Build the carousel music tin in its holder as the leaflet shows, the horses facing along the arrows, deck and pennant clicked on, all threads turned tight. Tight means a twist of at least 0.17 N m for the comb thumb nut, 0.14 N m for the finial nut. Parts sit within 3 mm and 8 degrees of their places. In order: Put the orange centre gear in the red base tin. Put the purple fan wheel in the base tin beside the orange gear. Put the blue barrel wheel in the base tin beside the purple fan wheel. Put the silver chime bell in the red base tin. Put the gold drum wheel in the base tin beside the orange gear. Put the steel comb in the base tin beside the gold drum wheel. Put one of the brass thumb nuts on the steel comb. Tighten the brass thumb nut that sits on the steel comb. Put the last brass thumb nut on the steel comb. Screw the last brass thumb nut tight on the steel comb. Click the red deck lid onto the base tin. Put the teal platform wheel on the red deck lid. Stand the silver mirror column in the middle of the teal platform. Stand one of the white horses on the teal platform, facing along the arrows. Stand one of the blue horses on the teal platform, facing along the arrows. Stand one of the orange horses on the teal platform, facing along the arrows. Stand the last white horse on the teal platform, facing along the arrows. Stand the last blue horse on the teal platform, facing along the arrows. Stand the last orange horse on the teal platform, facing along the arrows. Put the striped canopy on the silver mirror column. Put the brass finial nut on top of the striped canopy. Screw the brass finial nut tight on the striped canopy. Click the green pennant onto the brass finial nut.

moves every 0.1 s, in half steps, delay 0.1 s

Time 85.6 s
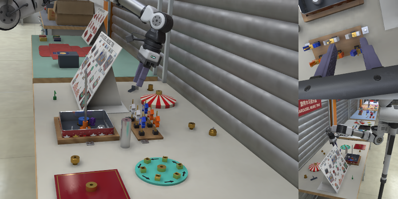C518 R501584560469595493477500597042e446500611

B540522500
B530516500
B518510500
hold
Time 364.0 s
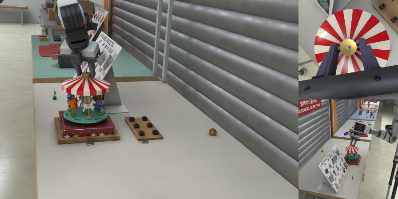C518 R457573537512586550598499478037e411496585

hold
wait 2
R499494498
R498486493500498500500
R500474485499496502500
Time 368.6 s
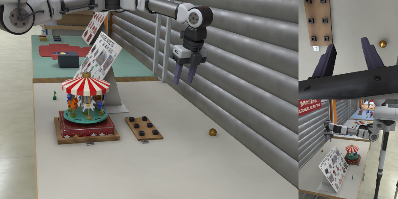C518 R539578545488597519586501552046e471510586

R581584495487460488500
R582586497487458488500
R583584495489458486500
R582582497489460486500
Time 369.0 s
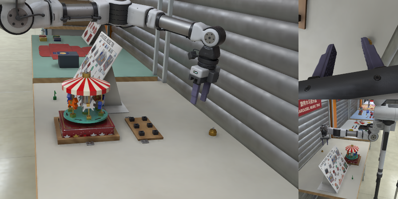C518 R554595544490599507568501574046e477523578

R576576498492462485500
R559558499493470488500
R540538497497480491500
R523518499
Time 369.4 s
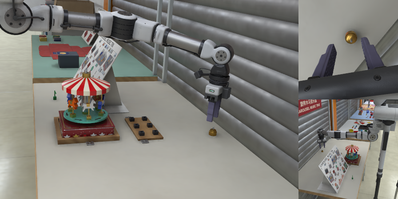C518 R567609543497600501549501587046e482534567

hold
R502500501
hold
hold
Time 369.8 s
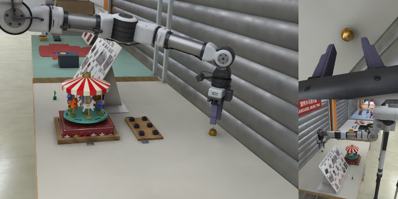C518 R569611543498600501547500588046e483536564

R498508499
R498520499
R496536501
R498546501498500499500
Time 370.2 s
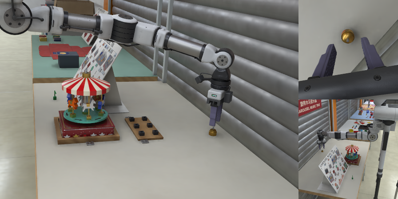C518 R569614543499600501547500588046e483537564

R498546501
R500540500
R500526500
R500516500
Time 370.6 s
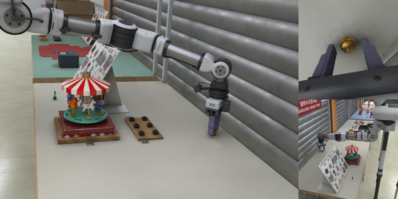C518 R568622543499600500547501588046e483541563

hold
R500502500
hold
R500500500500500500460
R500500500500500500460
R500500500500500500460
hold
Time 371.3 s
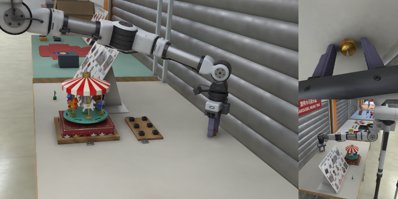C518 R568623543499600500547501588046e483542562

hold
R500500500500500500465
hold
hold
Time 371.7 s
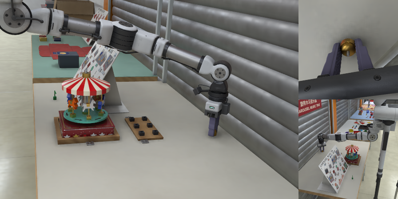C518 R568623543499600500547501588025e483542563

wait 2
R500490500500498500500
R498480499500496500500
R489462501500488500500
R479448500500476500500
R466436500501462498500
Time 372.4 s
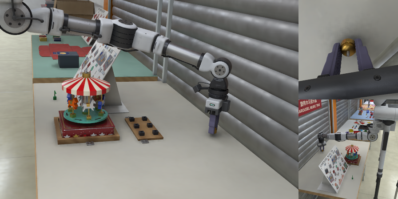C518 R568620543499600500544500590025e482540565

R456436501499452498500
R446442505499446498500
R442448506498442499500
R440454505500442500500
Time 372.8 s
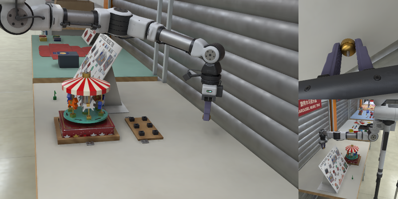C518 R560607544501600500514500599025e477531579

R438458506500442500500
R433460507499442502500
R431460507497442503500
R434462505499444504500
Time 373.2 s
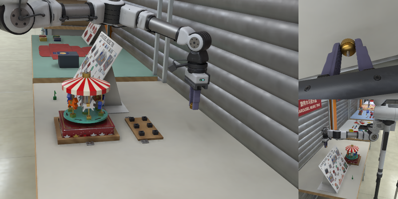C518 R548598545502600501474500597025e469523591

R441468503499450504500
R454476501499462504500
R468486501499476502500
R485492500499488502500
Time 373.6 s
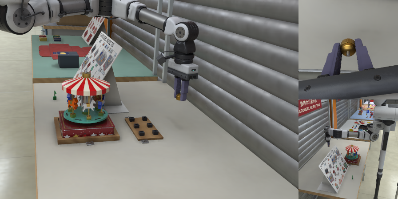C518 R536591546500600500444500583025e462517598

hold
hold
hold
hold
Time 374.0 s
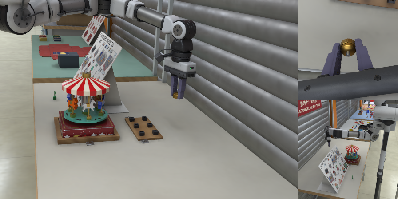C518 R534590546500600500439500579025e461516598

B496500500
B485500500
B470500500
R496496499501500498500 B455500500
B444501500
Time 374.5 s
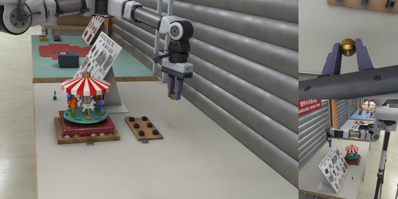C518 R530591545499600500439500579025e456516597

B438501500
B437501500
B441500500
B450500500
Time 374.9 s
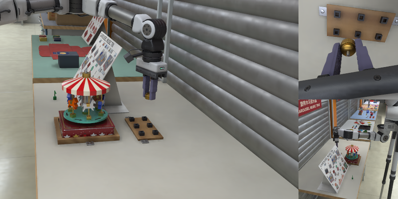C518 R507590538500600500439500579025e433516591

B464500500
B480500500
hold
hold
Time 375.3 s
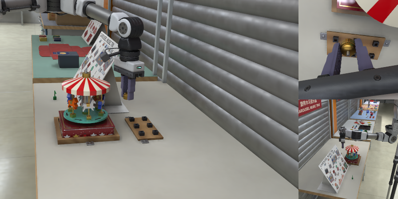C518 R491590533501600500439500579025e418516586

hold
hold
hold
hold
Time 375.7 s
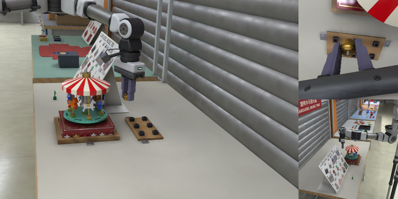C518 R492591533500600500439500579025e418516586

hold
R494486500500492500500
R487470502500482500500
R472444502500468500500
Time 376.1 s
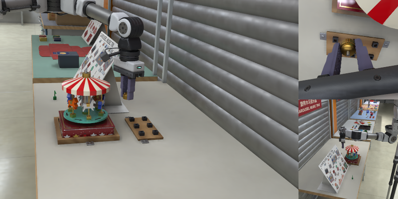C518 R491589533500600500437500577025e418516586

R460428503500454500500
R443418502500444500500
R431420500500440500500
R420430501500438500500e443446525
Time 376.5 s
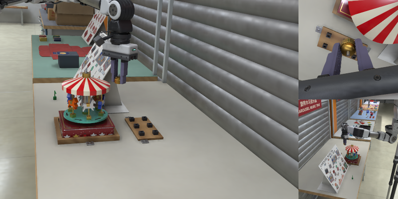C518 R482575534501600500415501553025e412507590

R412440501500438500500e440476534
R411456505499438502500e437486536
R416472508499438502500e440480528
R433488509499442502500e449474516
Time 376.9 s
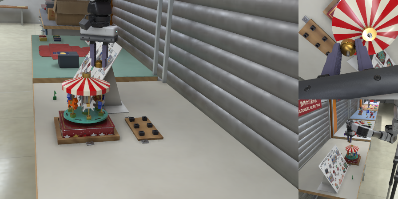C518 R465563535502600500401501513025e399499596

R452500507500450500500e461480511
R474506505499464502500
R489508503499478502500
R498506501500490500500
